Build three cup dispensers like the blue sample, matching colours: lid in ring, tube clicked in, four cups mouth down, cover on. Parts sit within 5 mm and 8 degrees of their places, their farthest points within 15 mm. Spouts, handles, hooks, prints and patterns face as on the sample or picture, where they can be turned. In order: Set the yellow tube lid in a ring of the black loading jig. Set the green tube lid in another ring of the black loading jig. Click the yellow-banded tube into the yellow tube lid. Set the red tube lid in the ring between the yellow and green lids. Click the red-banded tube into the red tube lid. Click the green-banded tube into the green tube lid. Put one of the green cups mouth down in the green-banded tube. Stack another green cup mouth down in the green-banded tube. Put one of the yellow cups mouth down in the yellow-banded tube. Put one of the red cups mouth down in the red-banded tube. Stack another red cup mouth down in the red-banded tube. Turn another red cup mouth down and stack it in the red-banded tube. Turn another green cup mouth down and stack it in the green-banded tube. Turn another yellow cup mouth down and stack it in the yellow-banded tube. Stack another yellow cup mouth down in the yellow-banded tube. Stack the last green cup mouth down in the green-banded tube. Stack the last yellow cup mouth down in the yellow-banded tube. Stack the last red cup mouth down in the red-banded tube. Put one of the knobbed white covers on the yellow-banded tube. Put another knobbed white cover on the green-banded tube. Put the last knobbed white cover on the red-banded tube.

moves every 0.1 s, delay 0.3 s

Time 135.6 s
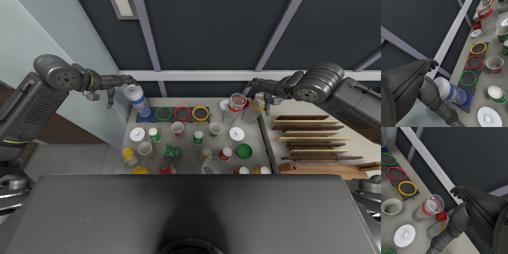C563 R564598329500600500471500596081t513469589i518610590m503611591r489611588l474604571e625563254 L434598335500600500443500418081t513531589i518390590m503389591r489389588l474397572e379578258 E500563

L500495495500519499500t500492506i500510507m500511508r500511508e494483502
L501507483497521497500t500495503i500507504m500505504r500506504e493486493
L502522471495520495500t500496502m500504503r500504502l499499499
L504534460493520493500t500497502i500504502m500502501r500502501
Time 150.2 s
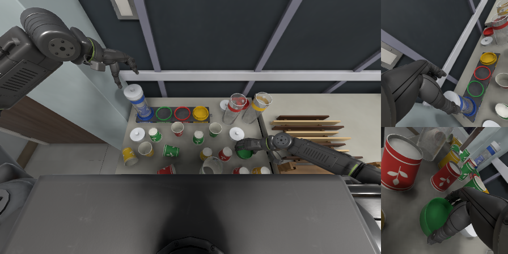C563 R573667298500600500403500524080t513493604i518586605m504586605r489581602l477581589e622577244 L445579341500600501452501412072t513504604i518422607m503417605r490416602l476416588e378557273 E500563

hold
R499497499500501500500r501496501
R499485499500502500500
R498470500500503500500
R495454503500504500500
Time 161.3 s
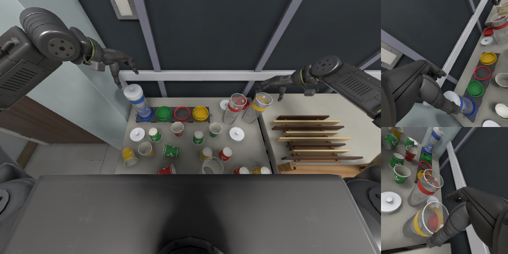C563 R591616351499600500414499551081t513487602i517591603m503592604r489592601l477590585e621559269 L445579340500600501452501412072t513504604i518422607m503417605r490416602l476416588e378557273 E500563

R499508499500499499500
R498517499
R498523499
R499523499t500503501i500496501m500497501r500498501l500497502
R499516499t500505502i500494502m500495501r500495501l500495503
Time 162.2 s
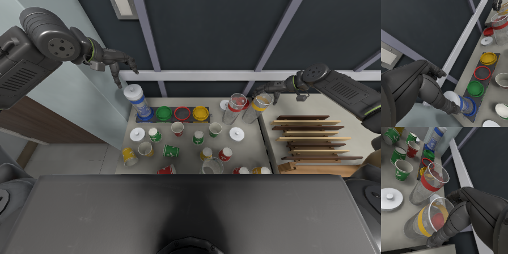C563 R590625351500600500414500550081t513491603i517586605m503587605r489588602l477586587e620563270 L445579340500600501452501412072t513504604i518422607m503417605r490416602l476416588e378557273 E500563

Rm500494500r500494500l500497502
Rm500495500r500495500l500497502
Rt500502500m500499500
Rt500515504i500494502m500499501
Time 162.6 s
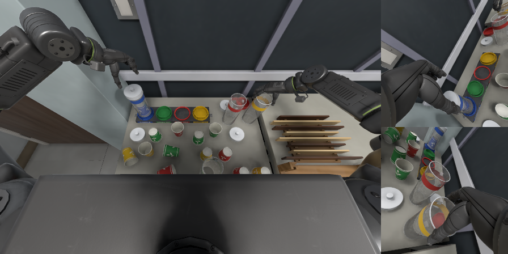C563 R590625351500600500414500550081t513489603i517586605m503582605r489582602l477582589e620563270 L445579340500600501452501412072t513504604i518422607m503417605r490416602l476416588e378557273 E500563

Rt500526504i500488502m500495500
Rt501533503i500483503m500491500
Rt501530502m500489499
Rt501529501i499482501m500487499r500498500l500499500
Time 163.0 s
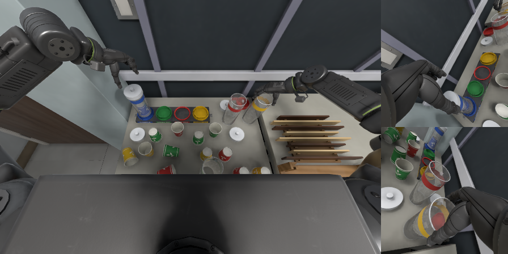C563 R590625351500600500414500550077t512494604i518584606m503581605r489579602l477578591e620563270 L445579340500600501452501412072t513504604i518422607m503417605r490416602l476416588e378557273 E500563

R499498498499500500500i499480501
R498487495m501486499r500497500
R496473490498500500500i499484501r501495500
R490461480495500499500
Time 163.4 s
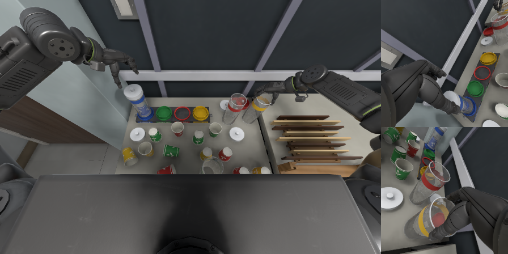C563 R590625351500600500414500550071t513497605i518581606m503581605r489578602l477576591e620563270 L445579341500600501452501412072t513504604i518422607m503417605r490416602l476416588e378557273 E500563

R482456471492501498500
R475456464490501498500
R471458462490501498500
R466461463491500499500
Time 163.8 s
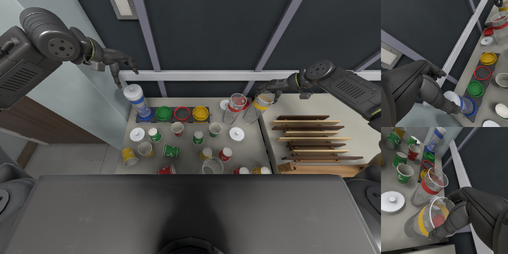C563 R588616347501600496414503550071t514497605i518581606m503581605r489577602l478574592e622558266 L445579340500600501452501412072t513504604i518422607m503417605r490416602l476416588e378557273 E500563

R461464465492500499500
R454469467493500500500
R449475470494500500500e498493508
R443481475496500500500t499528501r500495501
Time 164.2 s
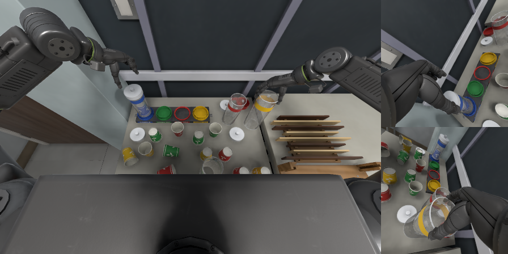C563 R576600333504599484414511550071t514497605i518581606m503581605r489577602l477575592e625553262 L445579341500600501452501412072t513504604i518422607m503417605r490416602l476416588e378557273 E500563

R440487481
R438493492500500501500
R438498503502500501500
R441503516504500502500t498528501r501497500
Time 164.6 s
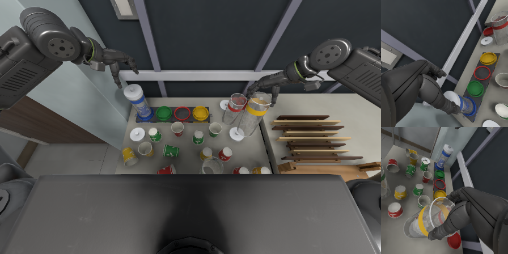C563 R560594325505598480414515550071t514497605i518581606m503581605r489577602l477575592e623552266 L445579341500600501452501412072t513504604i518422607m503417605r490416602l476416588e378557273 E500563

R445506526506500502500
R451509535507500502500
R456511541508499502500
R461513546509499502500e464509537
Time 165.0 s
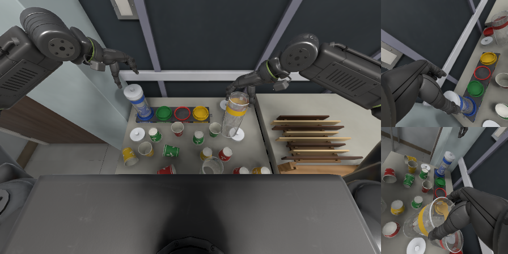C563 R537594328504598483414512550071t513497605i518581606m503581605r489577602l477575592e615555281 L445579341500600501452501412072t513504604i518422607m503417605r490416602l476416588e378557273 E500563

R465514549509499502500
R471520549509500502500
R476526544508500501500
R484531531506500501500
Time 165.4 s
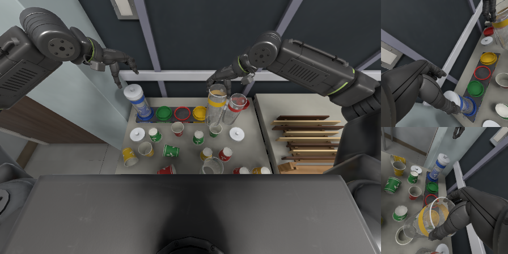C563 R522598344502600492414506550071t513497605i518581606m503581605r489577602l477576591e603559294 L445579340500600501452501412072t513504604i518422607m503417605r490416602l476416588e378557273 E500563

R492532517
R498523507
R501512502502500500500t500527501
hold
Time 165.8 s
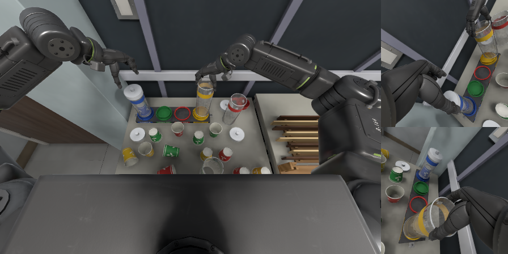C563 R515608356501600498413502550071t512497605i518580606m503581605r489578602l477576591e594564300 L445579340500600501452501412072t513504604i518422607m503417605r490416602l476416588e379557272 E500563

hold
hold
hold
hold
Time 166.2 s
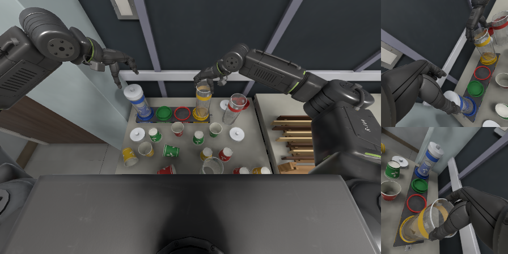C563 R515611357501600500413501550071t512497605i518579606m503581605r489578602l477576591e594566300 L445579340500600501452501412072t513504604i518422607m503417605r490416602l476416588e378557273 E500563

hold
R502498498
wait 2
R501499499
hold
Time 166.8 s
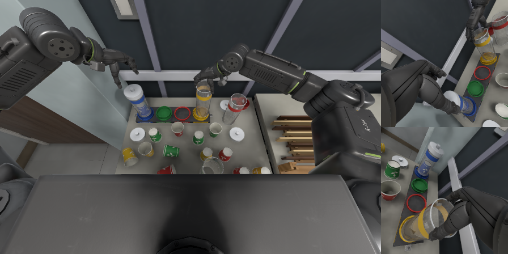C563 R516611357501600500413501550071t512497605i518579606m503581605r489578602l477576591e594566300 L445579340500600501452501412072t513504604i518422607m503417605r490416602l476416588e378557273 E500563

Rt501526501
R499499499502500501500
R498498499504500503500
R497497498505500503500
R499497498
hold
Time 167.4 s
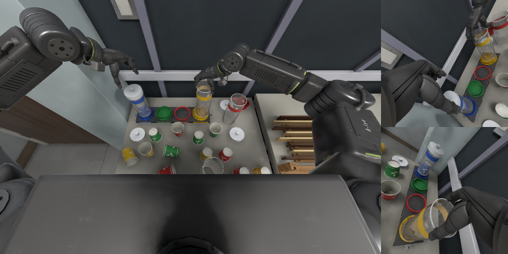C563 R515611357500600501413500550071t513497605i518579606m503580605r489578602l477576591e594566299 L445579340500600501452501412072t513504604i518422607m503417605r490416602l476416588e378557273 E500563

hold
hold
R500501499
R500503499
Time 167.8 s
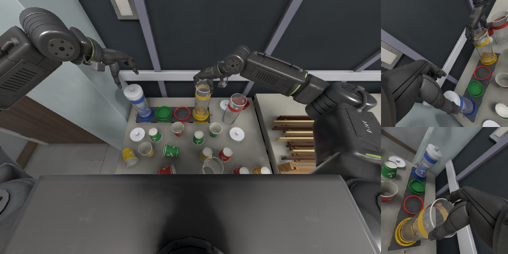C563 R515610358498600504413496550071t513497605i518579606m503580605r489578602l477576591e595566299 L445579340500600501452501412072t513504604i518422607m503417605r490416602l476416588e378557273 E500563

R500505499
R501506499
R501506498t499525502
R501505498
R500505499
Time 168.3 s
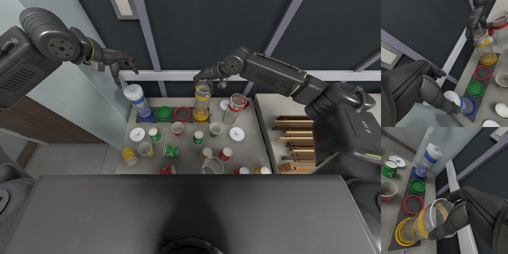C563 R515612358498600504413496550071t513497605i518579606m503580605r489578602l477576591e595567299 L445579340500600501452501412072t513504604i518422607m503417605r490416602l476416588e378557273 E500563

R500505499
R500506499
R501506499
R501506499
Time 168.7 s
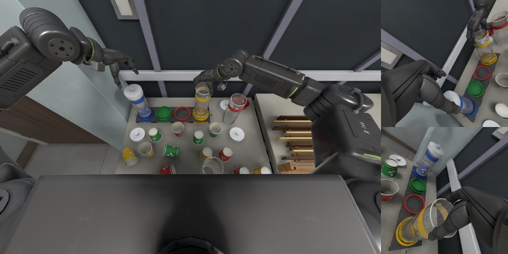C563 R515614358498600504413496550071t513496605i518579606m503580605r489577602l477576591e595568299 L445579340500600501452501412072t513504604i518422607m503417605r490416602l476416588e378557273 E500563

R501505498
R500505498
R500505499
R500506499
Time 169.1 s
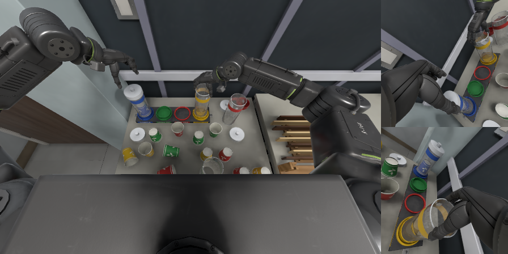C563 R515616358498600504413496550071t513496605i518579606m503580605r489577602l477576591e594569298 L445579340500600501452501412072t513504604i518422607m503417605r490416602l476416588e378557273 E500563

R501506499
R501507499e499499501
R501509499e498500501
R501511499
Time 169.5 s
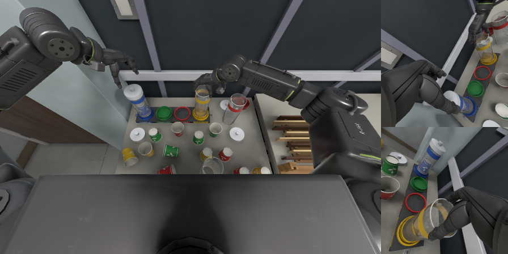C563 R515618358498600505413496550071t513496605i518579606m503580605r489578602l477576591e594570298 L445579340500600501452501412072t513504604i518422607m503417605r490416602l476416588e378557273 E500563

R501513499
R502515499t501531501i499487501m500490500
R502516499
R502518499
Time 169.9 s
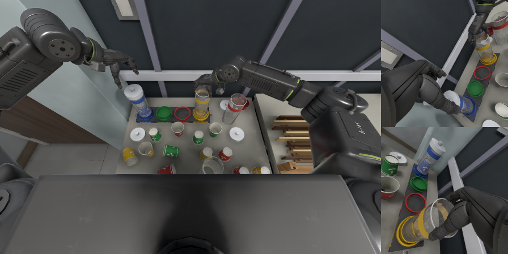C563 R515619359498600505414496550071t512496605i518579606m503580605r489577602l477576591e594570300 L445580341500600501452501412072t513504604i518422607m503417605r490416602l476416588e379557274 E500563

R501520499
R501500500
hold
hold
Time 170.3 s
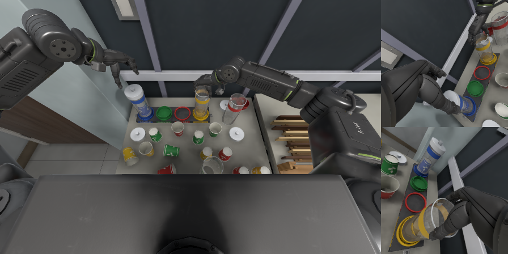C562 R515619359498600505414495550070t512497605i517580606m503581605r489578602l477576591e594570300 L445580341500600501452501412072t513504604i518422607m503417605r490416602l476416588e379557274 E500563

hold
hold
hold
R501501498t500518502i500492501m500493500r500498500
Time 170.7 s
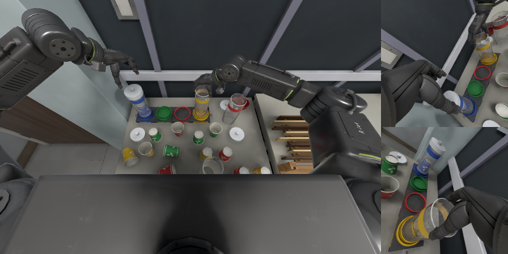C563 R515619358498600504413496550071t513497605i518580606m503581605r489578602l477576591e594570299 L445580341500600500452501412072t513504604i518422607m503417605r490416602l476416588e378557273 E500563

Rt500503500i500499500m500499500r500499500l500501500
R501500498t500499500i500501500m500501500r500501500
Rt500499500i500501500m500501500r500502500l500502499 L503500499t500503500i500492498m500496500r500497500l500498499
R501499498t500499500i500502500m500502500r500503500l500502499 L513498499t500508498i500487496m500491499r500492499l500495497e505497510
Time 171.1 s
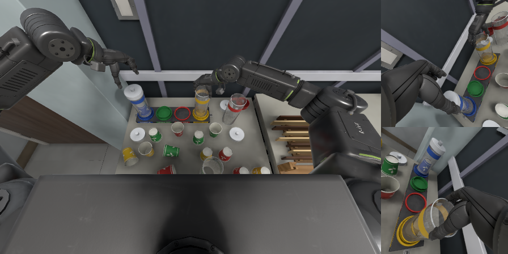C563 R515619358498600505413496550071t513497605i518580606m503581605r489578602l477576591e594570299 L445580341500600501452501412072t513504604i518422607m503417605r490416602l476416588e378557273 E500563

R501497499t500499500i500502500m500503500r500503500l500503499 L528498501500501500500r500492499e509493520
R501487499t500496499i500505499m500507500r501507500l500506498 L545503502500502500500t500505498l500496497e517490532
R504475499500501500500t500495498i500505499r501507500l500509496 L556512504500503500500e525493540
R519467494m500504500r501507500l500508496 L563517504500503500500l500496498e531493544
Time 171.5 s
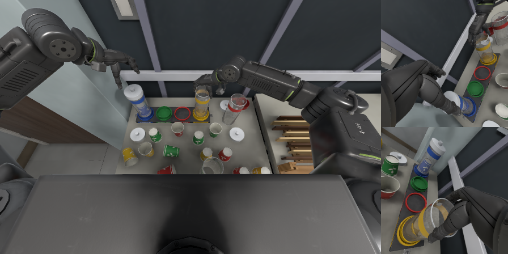C563 R515619358498600504413496550077t512494604i518583606m503584605r489581602l477578590e594570298 L447580341500600501452501412081t512509604i518414605m503411605r490411601l476414587e380556276 E500563

R535467489499501500500t500503501i500496501m501497500r500497500l499501500 L565519504500503500500e537498545
R549472486499501500500t500503501i499496501m501495500 L567519503501504500500e541497544
R557478485i500496501r500496500l500497502 L567519503501504500500e545499542
R560483485500501500500t500504501m500496500r500499500 L567519503501504500500
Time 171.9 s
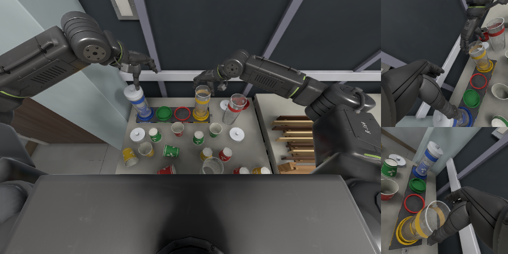C563 R520609356498600504414496551081t512490603i518588605m503589605r490588602l477586587e599565296 L469584342500600500449500414081t512512602i518411604m503408604r490408601l477411585e390553290 E500563

R561486485500501500500t500510502i500497501m500499500 L566519504500505499500
R562490487499502499500t500502500i500499500m500498500 L566519504500506499500l500501500
R563494488t500509501i500496500m500498500 L565518504500506499500
R563499489499502499500t501518501i499491501m500494500 L565518504501507499500
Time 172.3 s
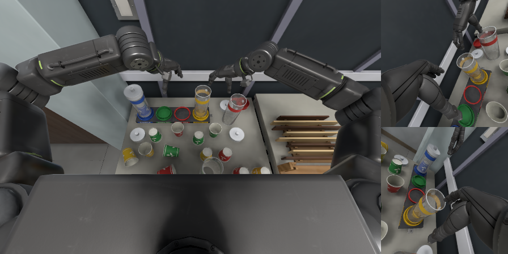C563 R540602351498600505415496552076t512496605i518583606m504584605r490584602l477583588e612560284 L492591344499600500444500417081t512512602i518411604m503408604r490408601l477409584e406554304 E500563

R563502491499502499500t500497499i500502499m499500500 L565519503501508499500e559509518
R562505492499503499500i500504499m500501500 L565520503501509499500l500500501
R562507492m500503500 L565520504500509499500l500499500
R561509491499503500500 L564521505500509499500
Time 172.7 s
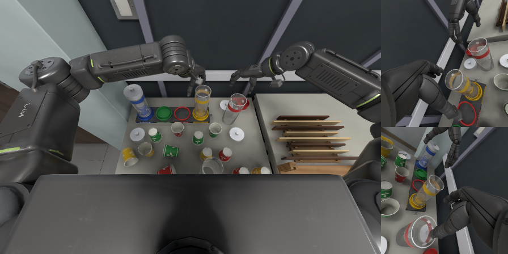C563 R559601348499600504416497554059t513508606i517577607m504580605r490584602l477583589e620557271 L512597345500600500439500421081t512512602i518411604m503408604r490408601l477411584e426558312 E500563

R561509491499503500500t500498500 L564522505500509499500
R560510490499503499500 L563522505501510499500
R560510489499503499500 L560522504501510499500
R559509488499504499500 L550523503501509499500
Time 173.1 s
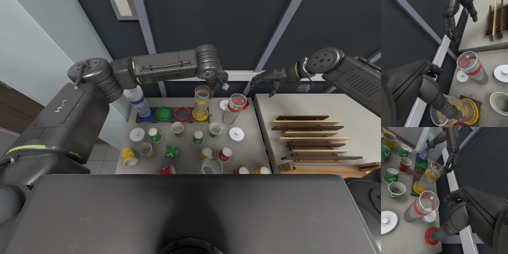C563 R581604345499600503418498557074t512496604i518583605m503583605r490584602l477583589e624555261 L535604347499600500430499428081t512512602i518410604m503408604r490408601l477410584e447562314 E500563

R557510487499504499500 L537522502500507499500
R548511489499504499500 L521516501500505499500
R536511491499503499500
R521508494
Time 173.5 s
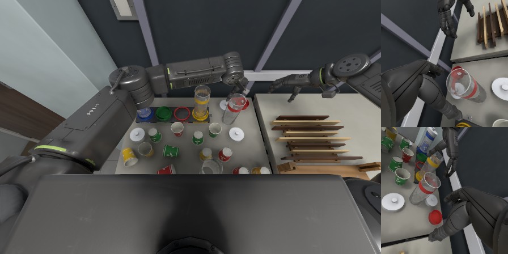C563 R605609341499600501420499561075t512495605i518583605m503583605r490584602l477583589e625554255 L556614349499600500422499437081t512512602i518410604m503408604r490408601l477411585e466565311 E500563

R509503497499501499500
hold
hold
hold
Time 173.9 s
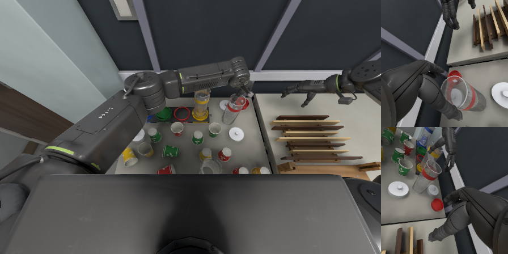C563 R615612339500600500422500563075t512496605i518583605m503583605r490584602l477583589e626554254 L558616349500600500421500439081t512512602i518410604m503408604r490408601l477411585e469566310 E500563

hold
R498499499
R496499499 L498499499
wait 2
L498499498
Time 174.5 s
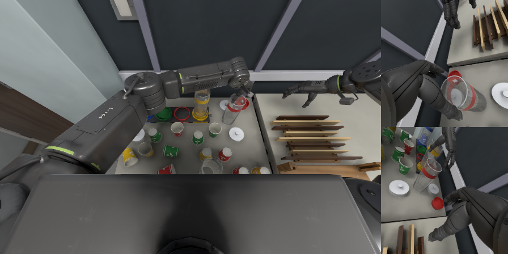C563 R615612339500600500422500563075t512496605i518583605m503583605r490584602l477583589e626554254 L558616349500600500421500439081t512512602i518410604m503408604r490408601l477411585e469566310 E500563

hold
hold
L499508499e502501498
L499518499
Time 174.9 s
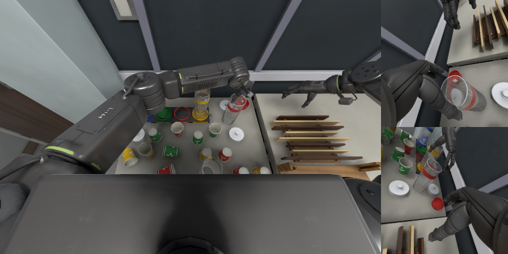C563 R614612339500600500422500563075t512496605i518583605m503583605r490584602l477583589e626554254 L558616349500600500421500439081t512512602i518410604m503408604r490408601l477411585e468566310 E500563

L499525499
L499524499t500498501i500503501m500503501r500502501l500503502
L499517499t500496502i500505501m500505501r500504501l500505503
L499509498i500505501m500505501
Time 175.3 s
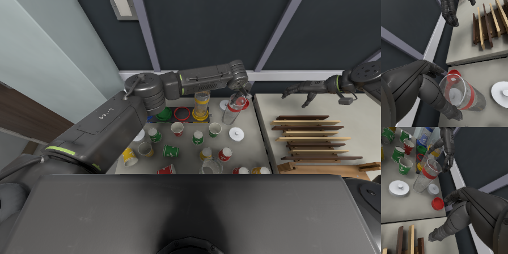C563 R614612339500600500422500563075t512496605i518583605m503583605r490584602l477583589e626554254 L558622350500600500421500439081t512512602i518410604m503408604r490408601l477411585e469568309 E500563

Lt500496501i500499500m500504500r500504501l500504502
Lt500501500i500497499m500505500r500506500l500504502
Lm500505500
Lm500505500r500505500
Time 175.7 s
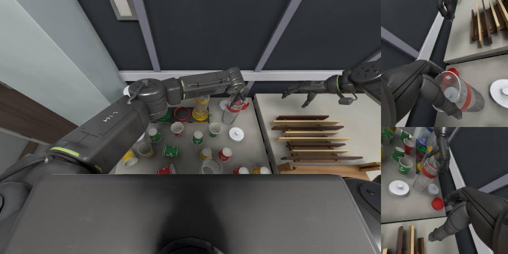C563 R614612339500600500422500563075t512496605i518583605m503583605r490584602l477583589e626554254 L558625350500600500421500439081t512509603i518414605m503414605r490413602l477416588e470570308 E500563

Lm500505500r500505500l500502501
Lm500505500r500506500l500502501
Lm500505500r500505500l500503501
Lt500494502i500501500m500501500r500501500l500501501
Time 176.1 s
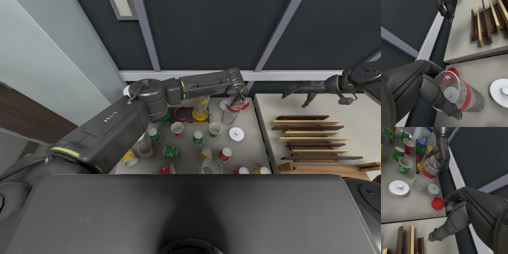C563 R614612339500600500422500563075t512496605i518583605m503583605r490584602l477583589e626554254 L558625349500600500421500439081t512512603i518414605m503420605r490420602l477419589e470571308 E500563

Lt500482504i500507502m500503500
Lt501470504i500513503m500506500
Lt501468503i499514503m500509500
R498499499500501500500t500497500i500503500m500503500r500502500l500503499 L499498499t501468502i499516502m500513499r500501500l499500500
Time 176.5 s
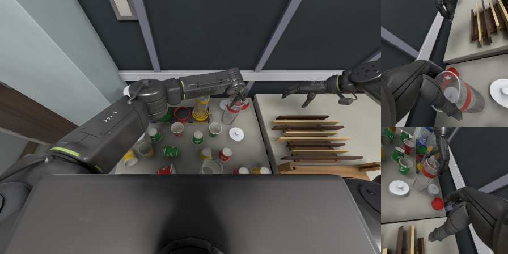C563 R614612339500600500422500563075t512496605i518583605m503583605r490584602l477583589e626554254 L558625349500600500421500439079t512510603i518416606m503421605r490422602l477421590e470571308 E500563

R496496502500505500500t500492498i500508498m500509499r500508499l500504498 L498485499t501470502i499517502m500514499r500503500l500501500
R494495506500509500500t500490496i500510496m500511497r500511497l500507496 L496469498t501471502i499518502
R491500510501515500500 L491452494i499517502
R488508513501519500500e499500504 L484443490e477472513
